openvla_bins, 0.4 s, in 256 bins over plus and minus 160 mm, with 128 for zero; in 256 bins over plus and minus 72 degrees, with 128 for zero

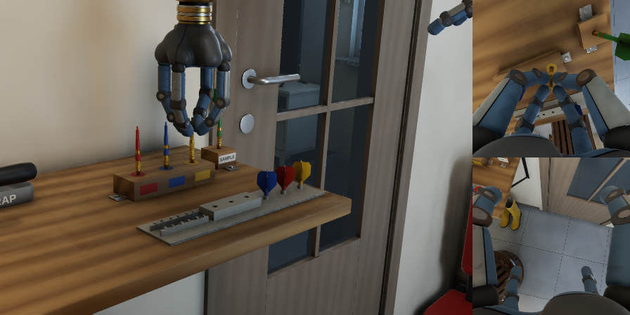R 441 -191 1130, -54 61 57, 84 33 44, 195, tips 0 -110 179, 109 0 179, 0 109 179, -109 0 179. L -79 -59 1118, -4 96 28, 37 -24 89, 15, tips 0 17 179, 17 0 179, 0 -18 179, -17 0 178. Base. Camera 363, 4 -96 -28

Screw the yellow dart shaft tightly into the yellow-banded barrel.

128 128 128 128 128 128 255 128 128 128 128 128 128 128 128 128 128 128 128 128 128 128 128 128 128 0 128 122 128 123 128 128 128 134 128 133 128 128 128 128 128
